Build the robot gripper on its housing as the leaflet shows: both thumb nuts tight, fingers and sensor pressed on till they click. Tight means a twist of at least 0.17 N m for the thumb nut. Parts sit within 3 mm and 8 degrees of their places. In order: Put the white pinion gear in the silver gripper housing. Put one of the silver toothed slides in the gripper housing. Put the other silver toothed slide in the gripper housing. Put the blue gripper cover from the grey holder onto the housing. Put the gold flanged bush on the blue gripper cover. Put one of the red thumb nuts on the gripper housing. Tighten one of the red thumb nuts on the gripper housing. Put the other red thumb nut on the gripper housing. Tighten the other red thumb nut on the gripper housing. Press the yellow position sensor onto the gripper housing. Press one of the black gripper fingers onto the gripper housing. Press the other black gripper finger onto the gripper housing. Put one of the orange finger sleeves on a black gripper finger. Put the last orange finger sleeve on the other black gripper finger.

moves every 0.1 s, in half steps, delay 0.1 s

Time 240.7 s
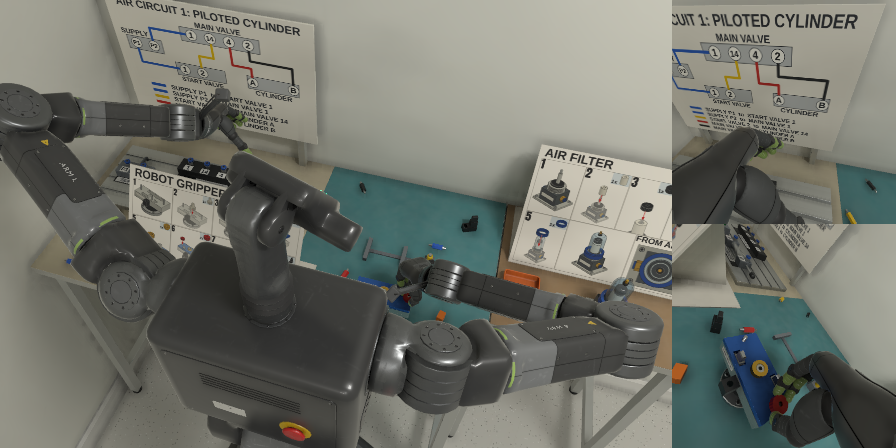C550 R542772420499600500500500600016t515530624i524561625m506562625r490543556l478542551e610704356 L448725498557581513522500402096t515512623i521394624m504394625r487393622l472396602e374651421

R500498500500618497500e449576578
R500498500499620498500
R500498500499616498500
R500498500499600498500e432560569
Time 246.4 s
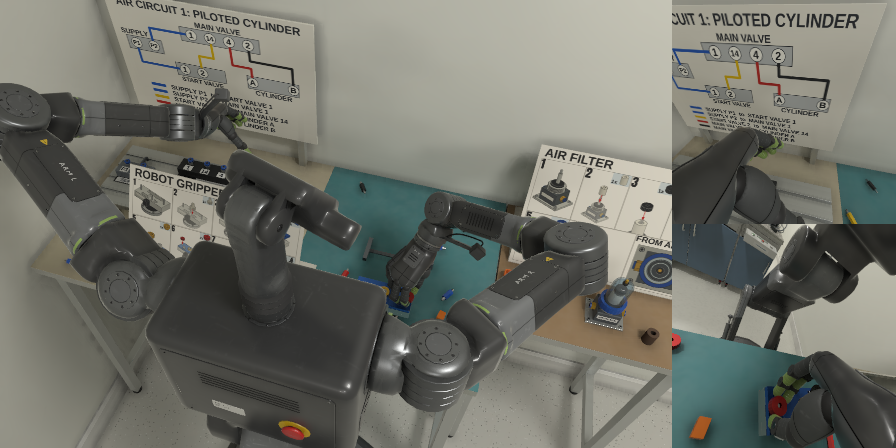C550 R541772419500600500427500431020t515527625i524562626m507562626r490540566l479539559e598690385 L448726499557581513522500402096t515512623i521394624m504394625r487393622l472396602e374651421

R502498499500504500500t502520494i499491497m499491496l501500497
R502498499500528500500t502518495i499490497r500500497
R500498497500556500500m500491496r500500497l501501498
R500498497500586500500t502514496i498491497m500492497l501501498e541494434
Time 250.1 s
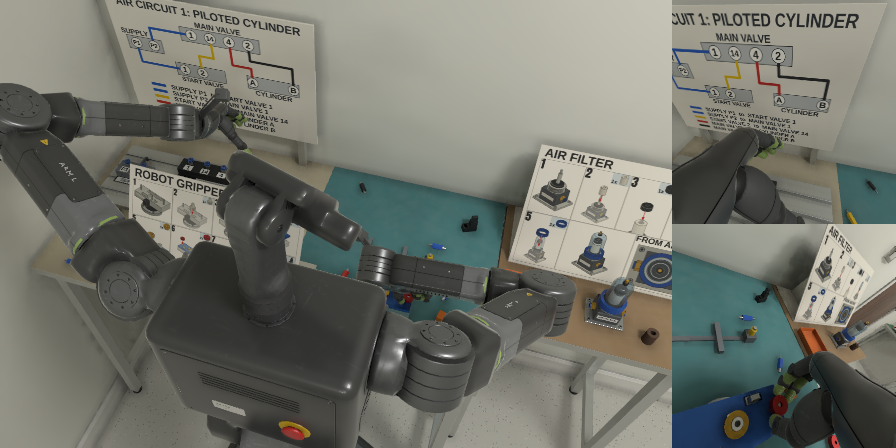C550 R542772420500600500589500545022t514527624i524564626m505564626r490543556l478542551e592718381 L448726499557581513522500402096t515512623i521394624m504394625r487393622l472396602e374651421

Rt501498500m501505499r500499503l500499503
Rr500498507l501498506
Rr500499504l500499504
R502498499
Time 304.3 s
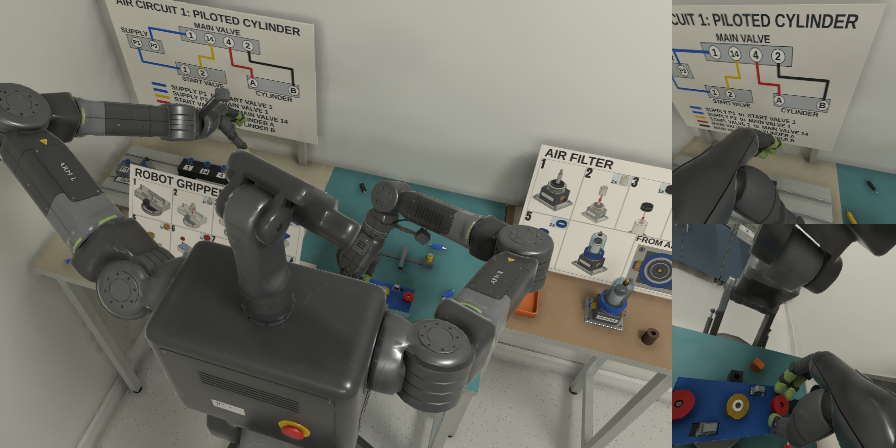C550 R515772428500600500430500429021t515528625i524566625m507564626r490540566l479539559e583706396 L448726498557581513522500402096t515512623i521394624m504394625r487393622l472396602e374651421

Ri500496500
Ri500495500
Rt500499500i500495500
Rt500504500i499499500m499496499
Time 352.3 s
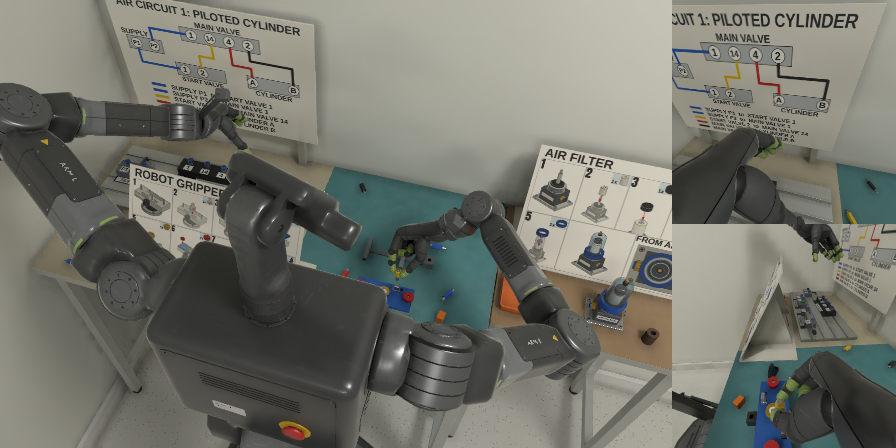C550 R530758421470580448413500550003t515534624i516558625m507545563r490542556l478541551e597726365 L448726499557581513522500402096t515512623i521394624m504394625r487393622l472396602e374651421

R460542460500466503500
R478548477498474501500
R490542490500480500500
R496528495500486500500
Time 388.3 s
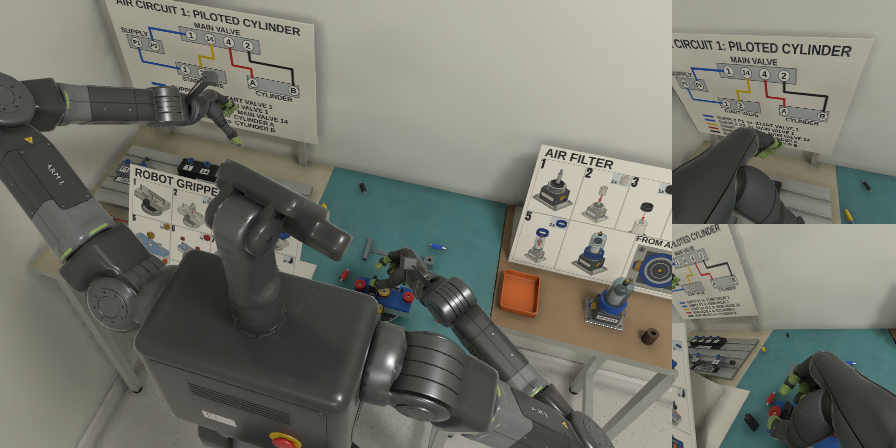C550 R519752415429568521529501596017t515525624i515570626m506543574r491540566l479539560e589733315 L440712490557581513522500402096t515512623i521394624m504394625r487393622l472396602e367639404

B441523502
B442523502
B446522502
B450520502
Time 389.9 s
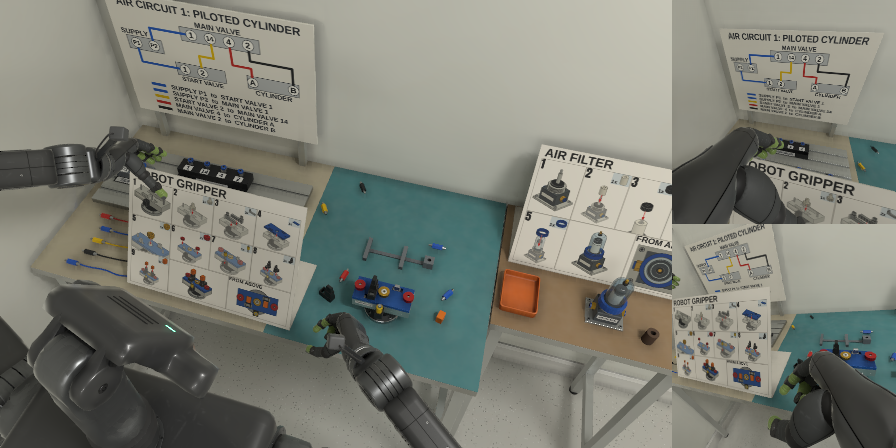C550 R491751382430568521528500596017t515525624i515570626m506543574r491540566l479539560e564733285 L411712455557581514523500403096t515512623i521394624m504394625r487393622l472396602e343639372

R501490504499496498500t501499500
R503482510499490496500
R509482533497478490500t500499500
R515492558497468485500
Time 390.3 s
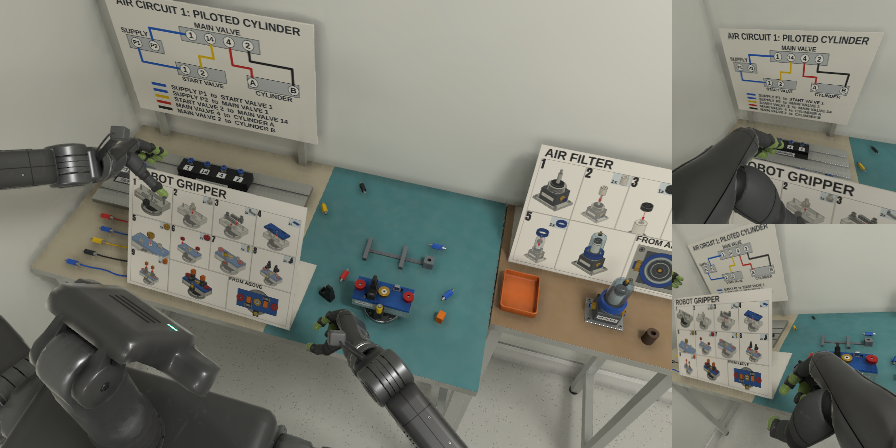C550 R491749383430570517524500597017t515524624i515570626m506543574r491540566l479539560e566731291 L411712455557581514523500403096t515512623i521394624m504394625r487393622l472396602e343639372

R521504586497456480500
R523520602498450477500
R526532610503444473500
R523540607504442472500
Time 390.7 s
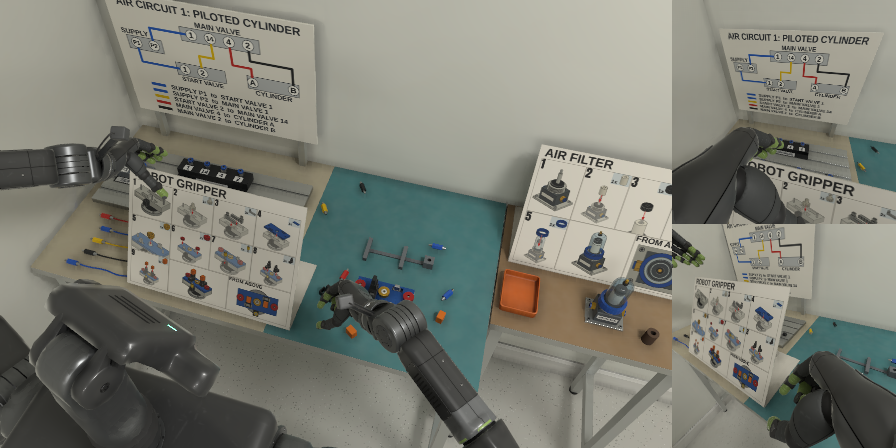C550 R495752401439579495492501600017t515524624i515570626m506543574r491540566l479539560e565727315 L411712455557581514523500403096t515512623i521394624m504394625r487393622l472396602e343639372

R521544601507442472500
R519550597510442473500
R519558590513444473500
R516562580515448477500
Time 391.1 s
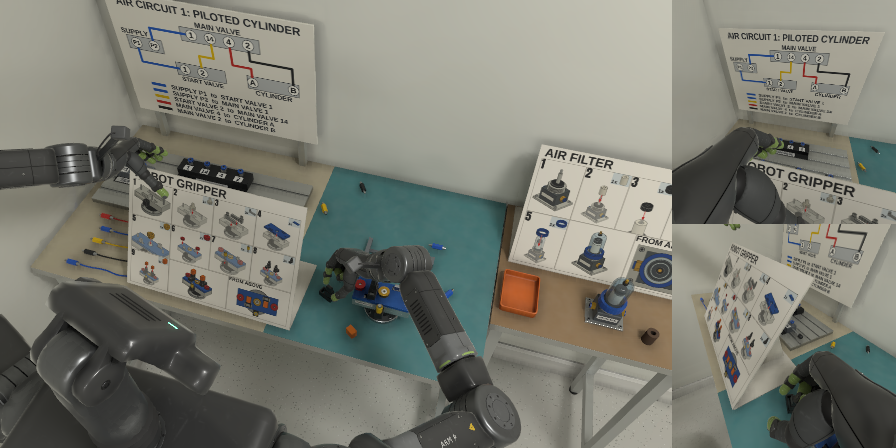C550 R500763421461589478452500588017t515524624i515570626m506543574r491540566l479539560e552725340 L411712456557581514523500403096t515512623i521394624m504394625r487393622l472396602e343639372

R509562560516454481500
R502556536514464485500
R498544514511476487500
R498528504507484492500
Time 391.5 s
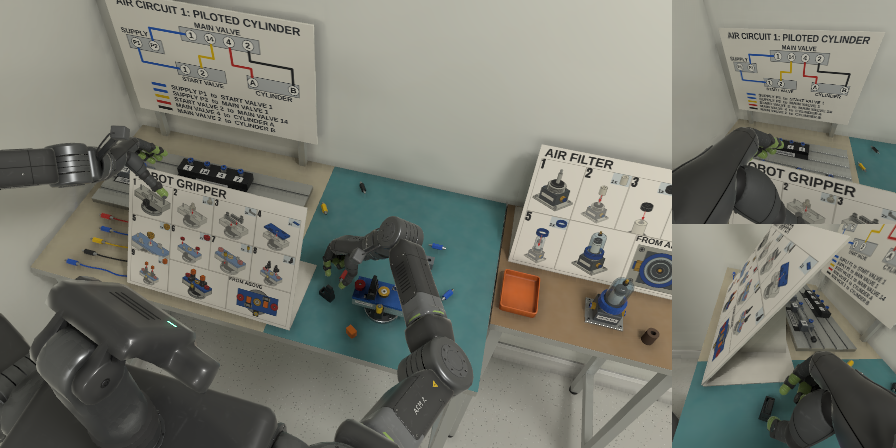C550 R501775433478595478428500570017t515524624i515570626m506543574r491540566l479539560e539723352 L411712456557581513523500403096t515512623i521394624m504394625r487393622l472396602e343639372

R499514498505492496500
hold
hold
hold
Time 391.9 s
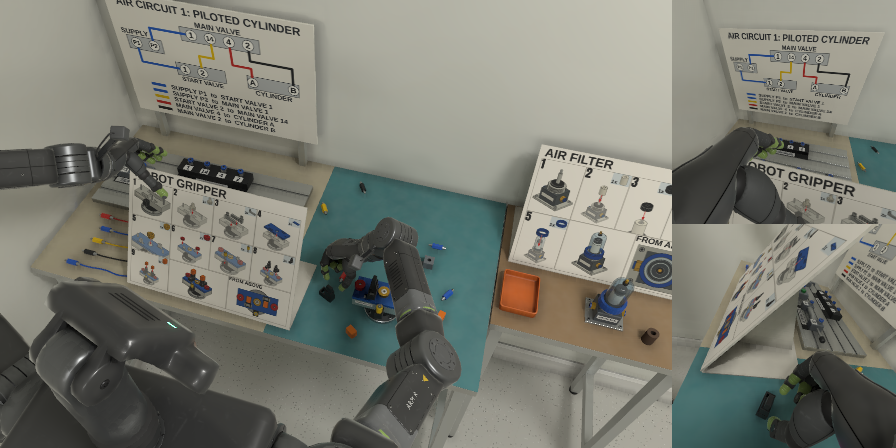C550 R500778433482596479425500566017t515524624i515570626m506543574r491540566l479539560e537723353 L411712455557581513523500403096t515512623i521394624m504394625r487393622l472396602e343639372

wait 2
R502496496
hold
R502498496
hold
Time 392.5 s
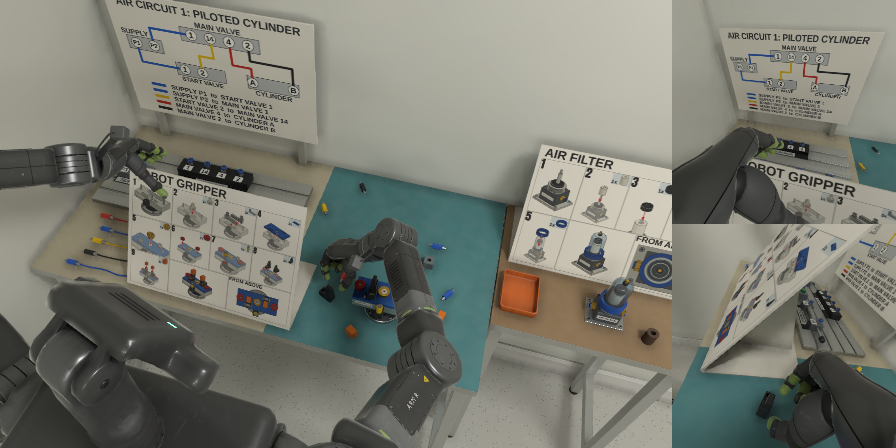C550 R500778433482596479425500566017t515524624i515570626m506543574r491540566l479539560e538724353 L411712455557581513523500403096t515512623i521394624m504394625r487393622l472396602e343639372

hold
hold
R498504494500502500500
R494514492
R490522490500502500500
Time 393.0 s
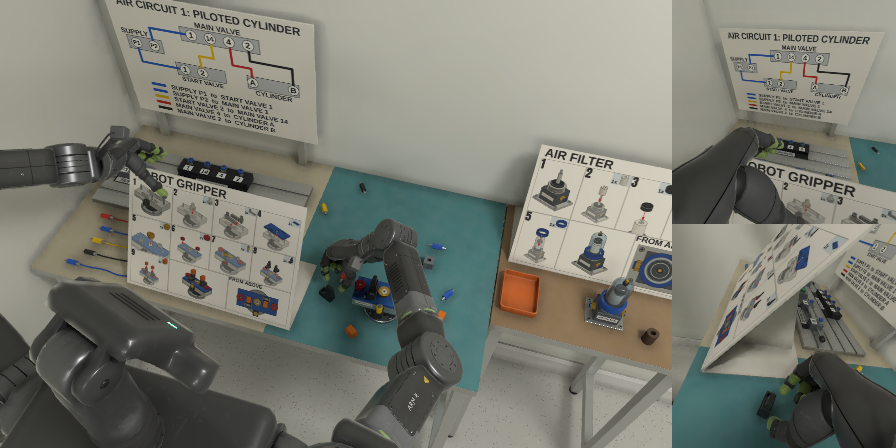C550 R500779432481596479425500567017t515524624i515570626m506543574r491540566l479539560e538725352 L411712455557581513523500403096t515512623i521394624m504394625r487393622l472396602e343639372

R490524490
R491522491
R494518495
R495510496
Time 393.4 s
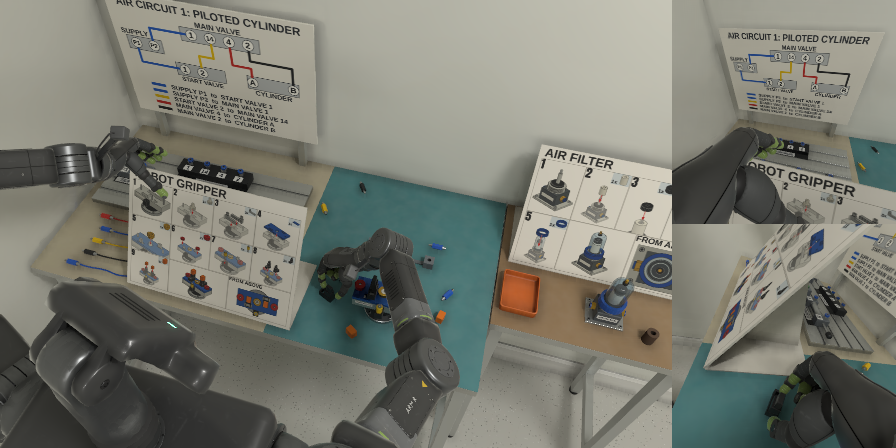C550 R498784431481596479426500567017t515524624i515570626m506543574r491540566l479539560e537727351 L411712455557581513523500403096t515512623i521394624m504394625r487393622l472396602e343639372

Rt500503500i500495500
R499500496t500505500i500493500
Rt500505500i500493499
Rt500504500i501493499
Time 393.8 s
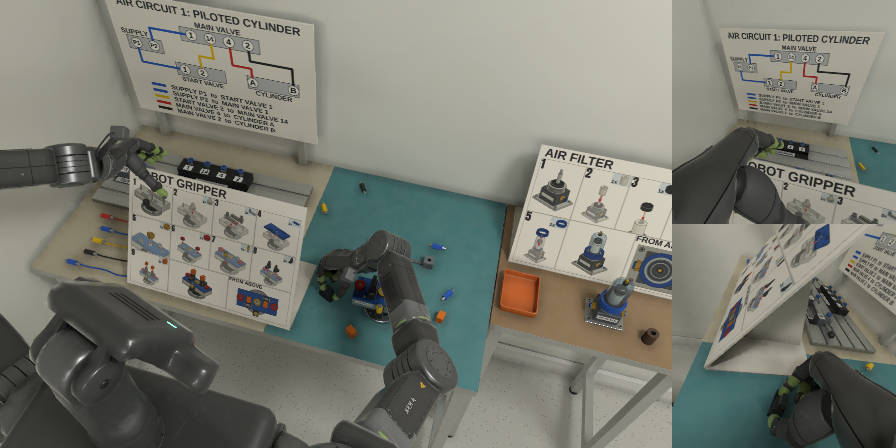C550 R497785431481596479426500567010t515528624i515563626m506543574r491540566l479539560e536727351 L411712455557581513523500403096t515512623i521394624m504394625r487393622l472396602e343639372

Rt500504500i501494500
Rt500504500
Rt500503499i500498499
Rt501507498i501494497m500500498r499501498l500500498
Rt501512496i502489495m500500497r500500497
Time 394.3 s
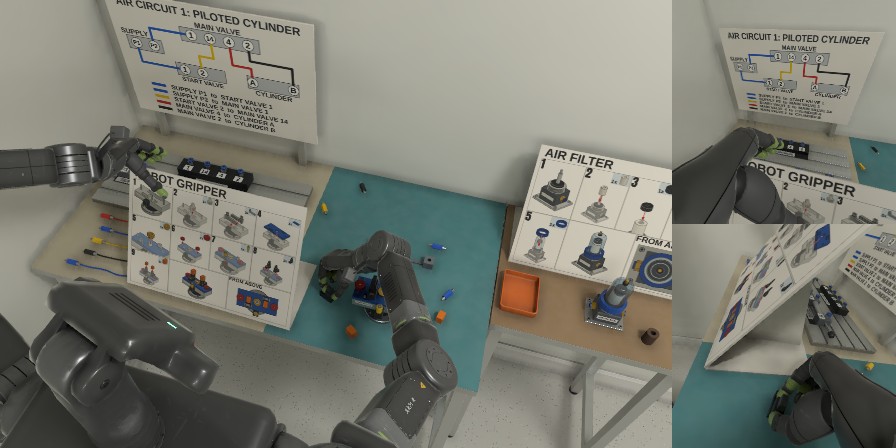C550 R497785431481596479426500567007t515530625i516560626m506543574r491540566l479539560e536727351 L411712455557581513523500403096t515512623i521394624m504394625r487393622l472396602e343639372

Rm500500497l501500497
Rt501512496i502488496m500500497r500500497
R502492499t501512497m500500497r500500497l501500497
R502488499m500500497r500500497
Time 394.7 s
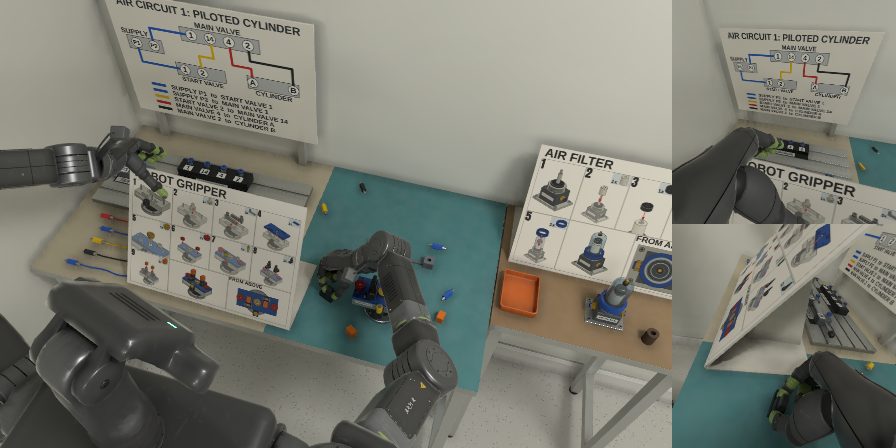C550 R497785431481596479426500567005t515531624i517559625m507544570r490540562l479539556e536727351 L411712455557581513523500403096t515512623i521394624m504394625r487393622l472396602e343639372

R502480499i501488496m500500497r500500497l500500498
R502476496m500500497r500500497l500500498
R500474497
R500476497m500500497r499501498l500501498
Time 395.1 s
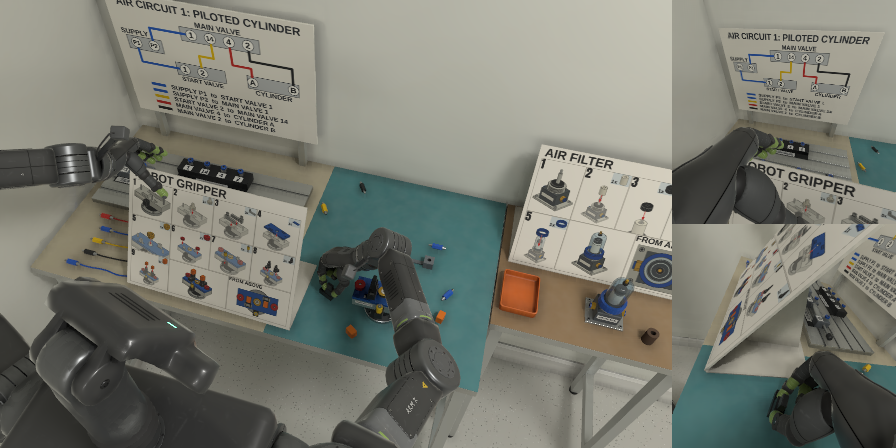C550 R498781431481596479426500567006t515531624i516559625m507544566r491539559l479539553e538726351 L411712455557581513523500403096t515512623i521394624m504394625r487393622l472396602e343639372

R502482499
hold
Rm500501498r500502499l500501499
hold
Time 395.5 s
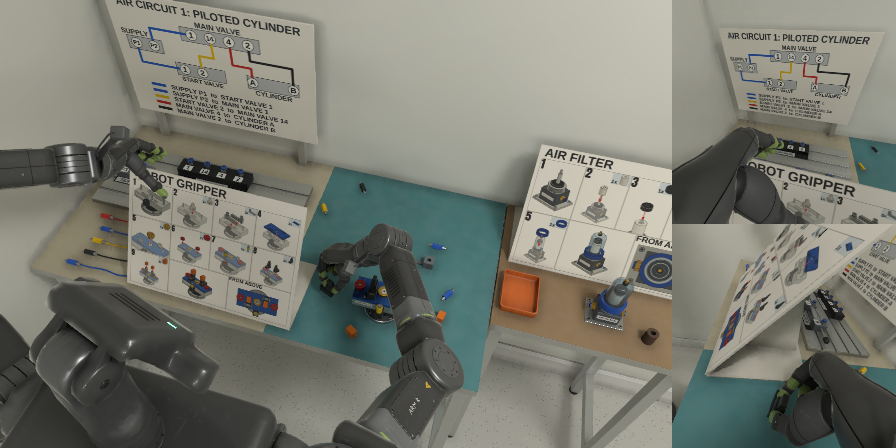C550 R498779431481596479426500567006t515531624i516559625m507544563r490541557l478541552e539726351 L411712455557581513523500403096t515512623i521394624m504394625r487393622l472396602e343639372

hold
R502476496500512500500
R505452496498524501500r499501499l500501500
R514426492497536502500
R525412490496544505500e557478466
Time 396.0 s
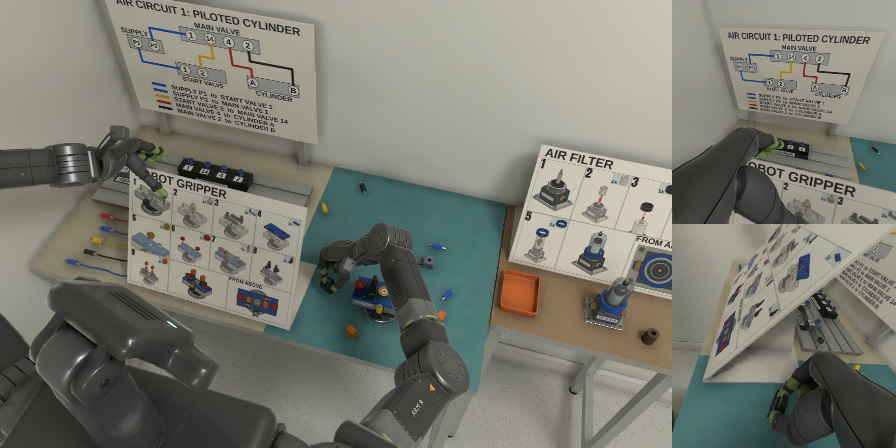C550 R498773431479596481433500575006t515531624i516559625m507545562r490542556l478542551e544725347 L411712456557581513523500403096t515512623i521394624m504394625r487393622l472396602e343639372

R538410485498548504500
R552420479498548504500
R567436473497548502500
R578454468498550501500
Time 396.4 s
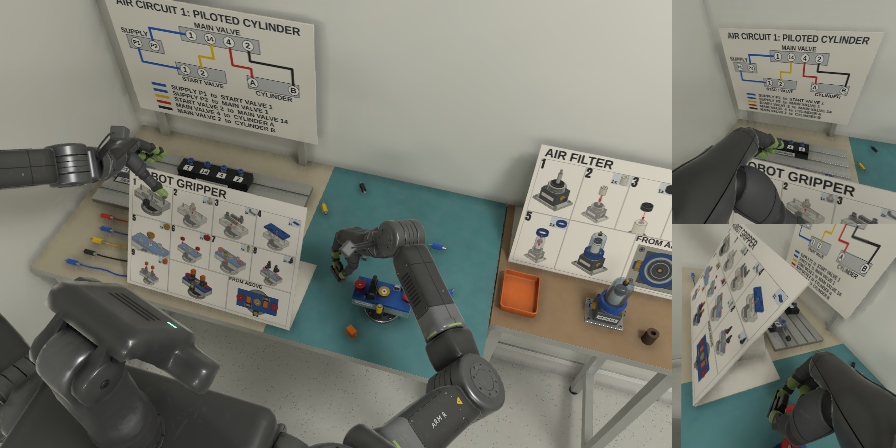C550 R506756428471595488462500592006t515531624i516559625m507545562r489543556l478542551e557720338 L411712455557581513523500403096t515512623i521394624m504394625r487393622l472396602e343639372

R587474466498552501500
R594488469500552500500
R587506476499548498500
R574520486498544497500
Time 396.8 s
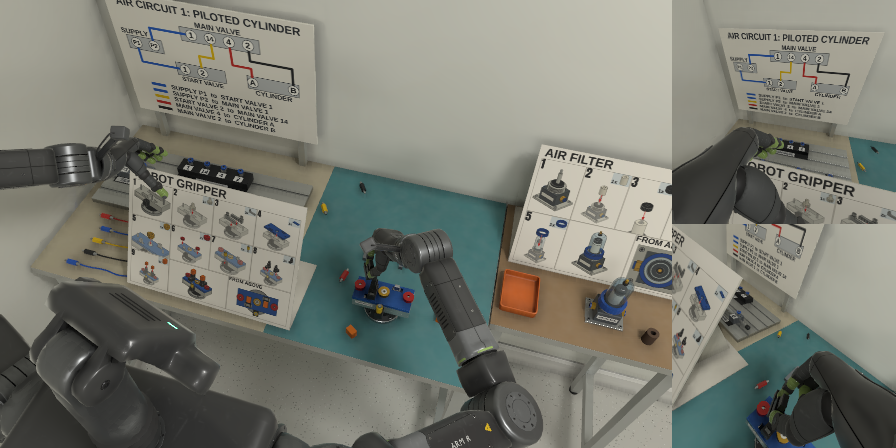C550 R525751423469595498497501600006t515531624i516559625m507545562r489543556l478542551e566718325 L411712455557581513523500403096t515512623i521394624m504394625r487393622l472396602e343639372

R551538492498540497500
R531546495499534496500
R514544495499528496500
R505534496500522497500
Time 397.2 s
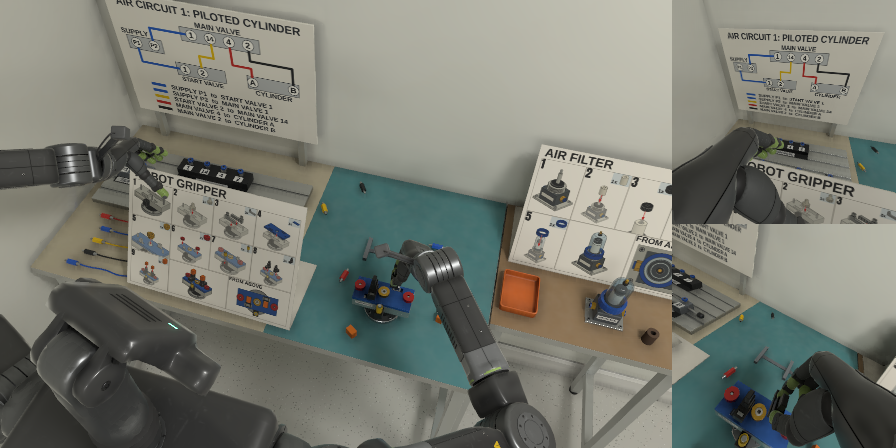C550 R535760422472596506526502596006t515531624i516559625m507545562r489543556l478542551e566721321 L411712456557581513523500403096t515512623i521394624m504394625r487393622l472396602e343639372

R500520497
hold
R500498497499500498500
hold
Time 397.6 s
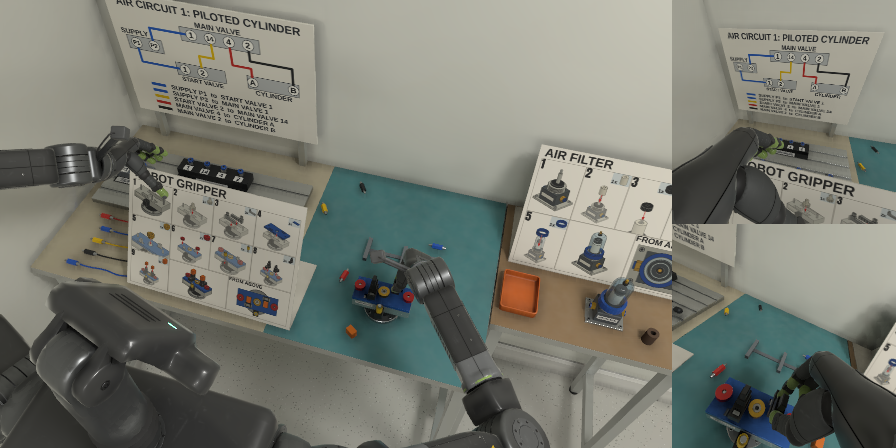C550 R535763422473596508531501595006t515531624i516559625m507545562r489543556l478542551e566723320 L411712455557581513523500403096t515512623i521394624m504394625r487393622l472396602e343639372

R499498498500500500500
R499502498500498500500
R499506498499496498500
R499510498499496498500e502496503
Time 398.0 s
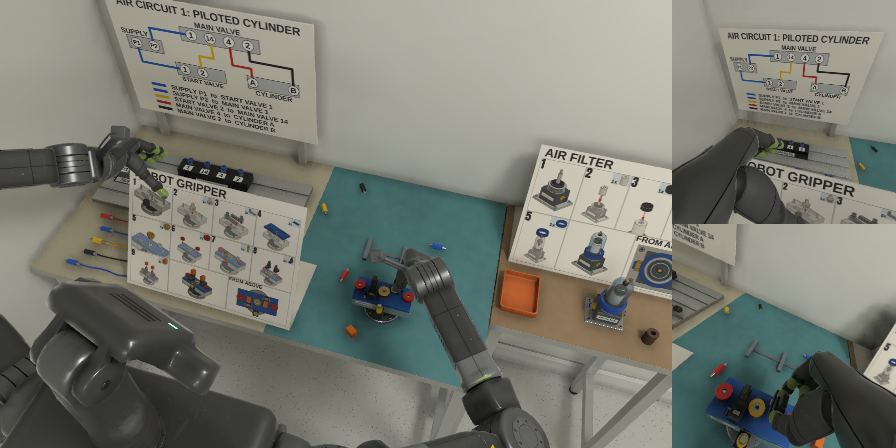C550 R535764422473596507531502595006t515531624i516559625m507545562r489543556l478542551e565723320 L411712455557581513523500403096t515512623i521394624m504394625r487393622l472396602e343639372

R499508498
R502506499
R500502500
R500502500
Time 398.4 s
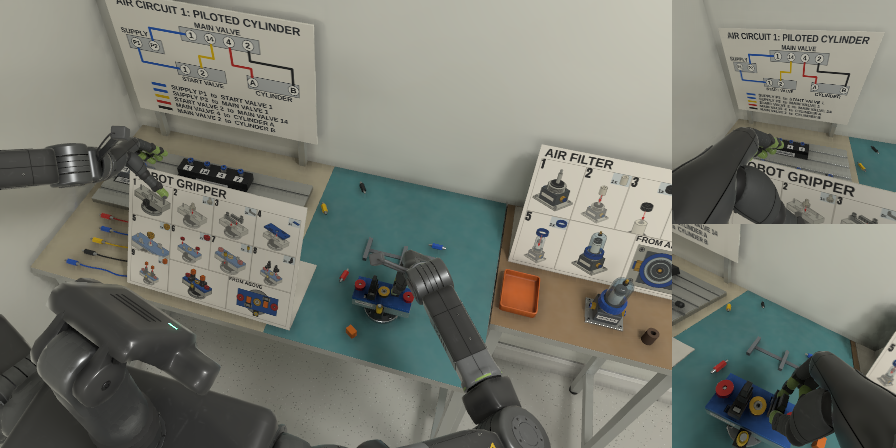C550 R535766422474596506529502596006t515531624i516559625m507545562r489543556l478542551e566723321 L411712455557581513523500403096t515512623i521394624m504394625r487393622l472396602e343639372

R500504500
R500506497
R502506496
R502504496
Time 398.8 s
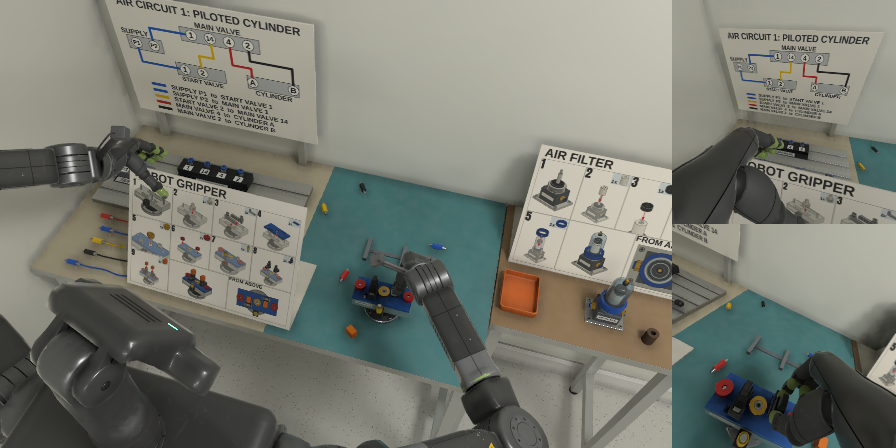C550 R535767422473596506529502596006t515531624i516559625m507545562r489543556l478542551e565723321 L411712455557581513523500403096t515512623i521394624m504394625r487393622l472396602e343639372

R502502496
R502502496
hold
hold
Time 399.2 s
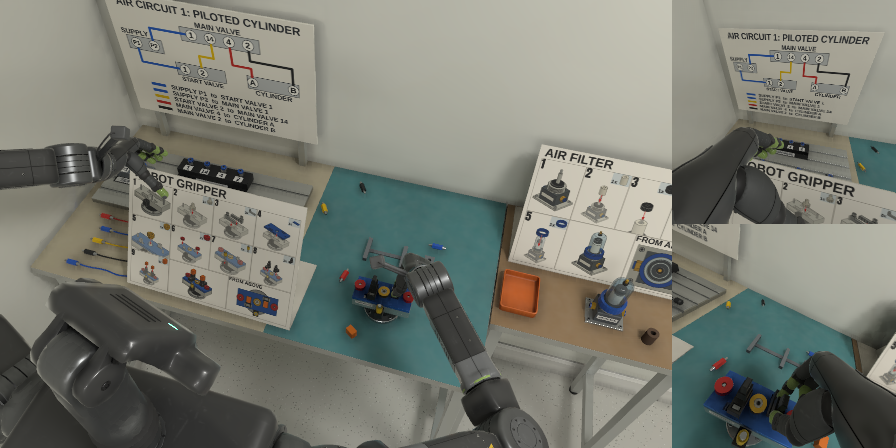C550 R535768422473596506529502596006t515531624i516559625m507545562r489543556l478542551e565724320 L411712455557581513523500403096t515512623i521394624m504394625r487393622l472396602e343639372

hold
Ri501489497
Rt501506499i501495499
Rt500499500i501500500
Ri500501500
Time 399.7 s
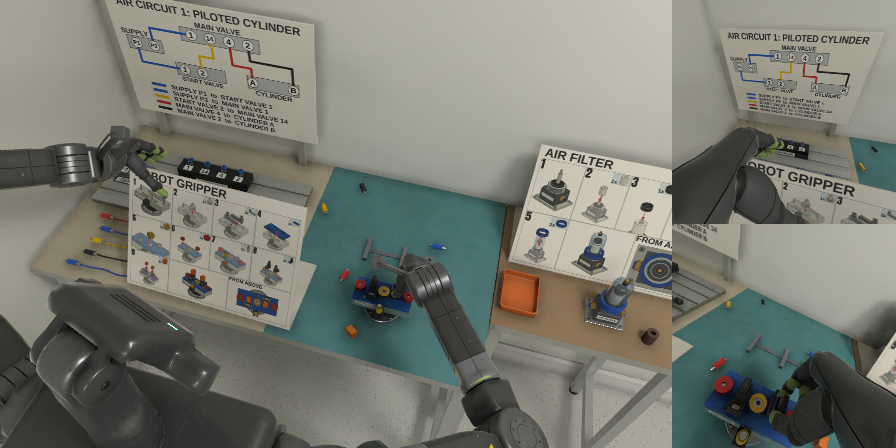C550 R535768422473596506529502596007t515530624i516560625m507545562r489543556l478542551e565724320 L411712455557581513523500403096t515512623i521394624m504394625r487393622l472396602e343639372

R499498496t500499500i499502500
R498498494502498499500t500499500
R499500491
R499504491503500500500
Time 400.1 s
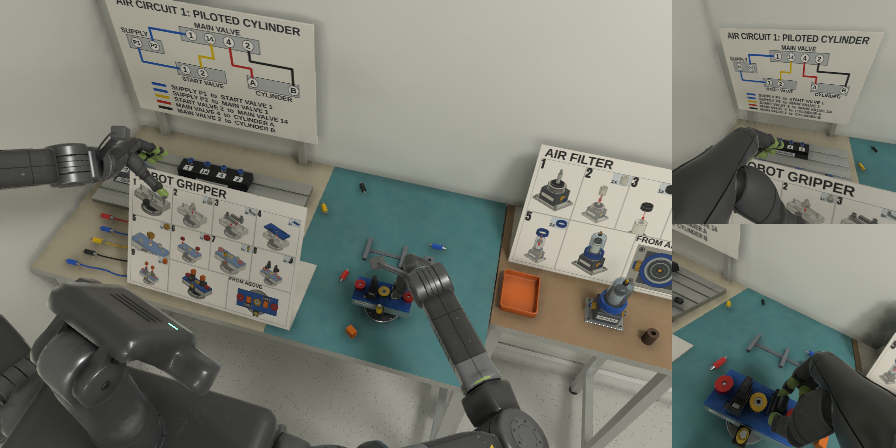C550 R535768422474596506529502596010t515528625i515562625m507545562r489543556l478542551e566724319 L411712455557581513523500403096t515512623i521394624m504394625r487393622l472396602e343639372

R499506491503500500500
R500508493i500500499
R500512493
R501516494
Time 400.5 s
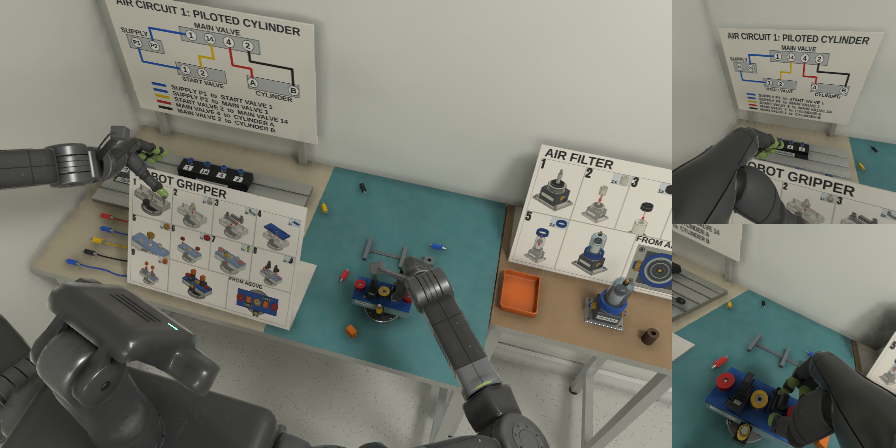C550 R535769421474596508529500596011t515528625i515563625m507545562r489543556l478542551e566724318 L411712455557581514523500403096t515512623i521394624m504394625r487393622l472396602e343639372

R501520494
R500522493i500499500
R500524493
hold
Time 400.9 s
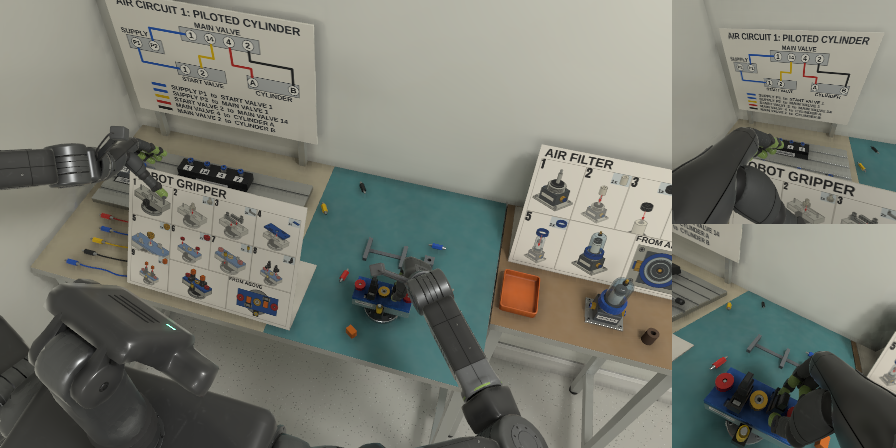C550 R535769421474596510529498596010t515528625i516562624m507545562r489543556l478542551e566725318 L411712455557581514523500403096t515512623i521394624m504394625r487393622l472396602e343639372

Ri500500501
hold
hold
R498514494
R497506500i499501501
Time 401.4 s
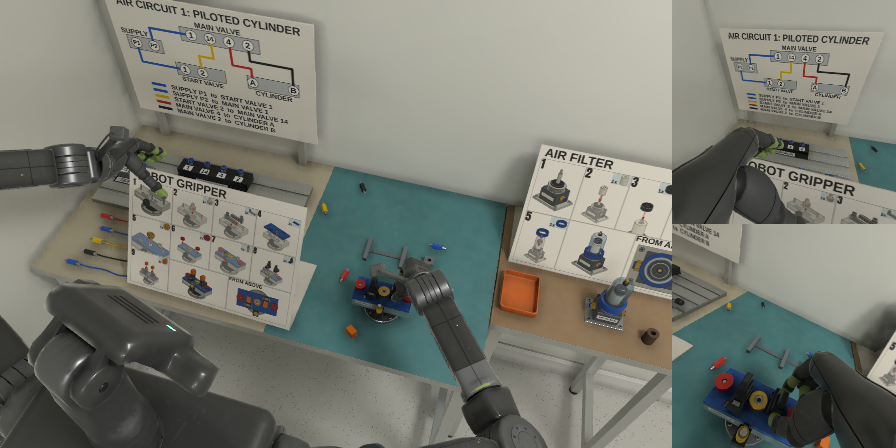C550 R535769421474596510529498596010t515528625i516562624m507545562r489543556l478542551e566725318 L411712455557581514523500403096t515512623i521394624m504394625r487393622l472396602e343639372

R497500500
R497494500
R499492498
R499492498t500504500i500501501m499499512r501498510l501497509
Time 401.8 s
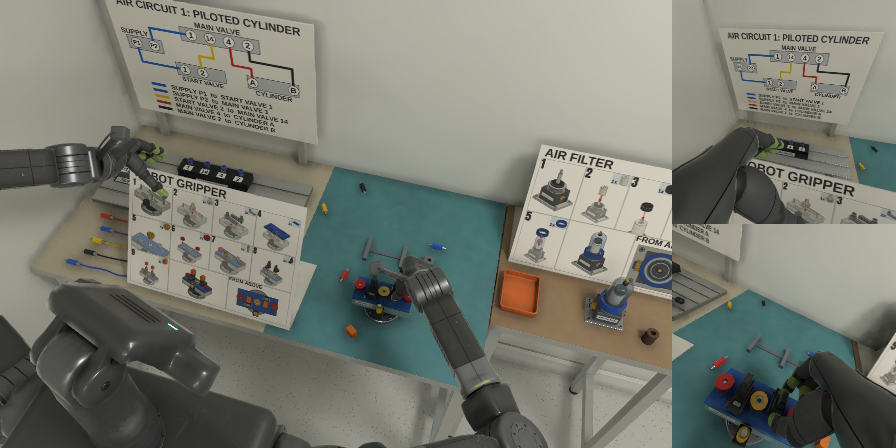C550 R535769422474596508529500596011t515528625i515563625m507545562r489543556l478542551e565724319 L411712455557581513523500403096t515512623i521394624m504394625r487393622l472396602e343639372

Rt500506500i500501500
Rt500506500l501498507
Rt500505500
Rt500503499i500494499
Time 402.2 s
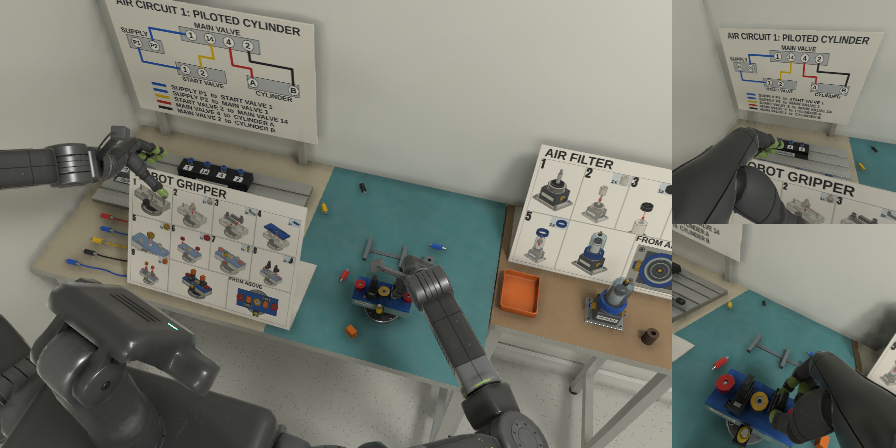C550 R535768422474596507529500596006t515533625i515564626m506544574r490541565l479539560e565724319 L411712455557581513523500403096t515512623i521394624m504394625r487393622l472396602e343639372

Rt500507497i501489497m500500498r500500498l500500498
Rt501512496i502485496m500500497r500500497
R499496498t501513496m500500497l501500497
Rm500500497r500500497l501501497
